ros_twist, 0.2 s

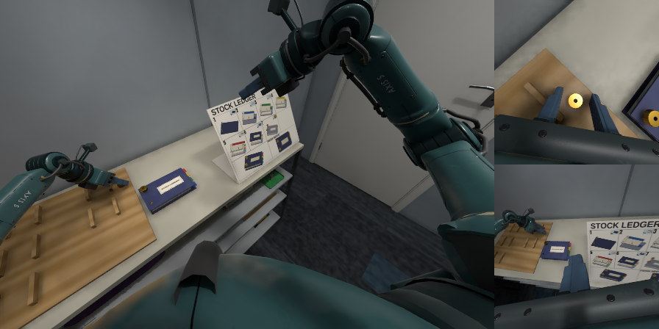R 487 -96 372, 55 56 -62, 72 -70 1, 0. L 609 376 33, 42 -24 -87, -50 -87 0, 44. Base. Camera 109 -17 521, 70 -15 -70, -21 -98 0

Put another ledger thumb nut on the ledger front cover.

right_twist: {linear: {x: 0.000, y: 0.000, z: 0.000}, angular: {x: 0.00, y: 0.00, z: 0.00}}
right_gripper: {position: 0.000}
left_twist: {linear: {x: -0.002, y: 0.002, z: -0.037}, angular: {x: 0.00, y: 0.00, z: 0.00}}
left_gripper: {position: 0.044}
cmd_vel: {linear: {x: 0.000, y: 0.000}, angular: {z: 0.00}}
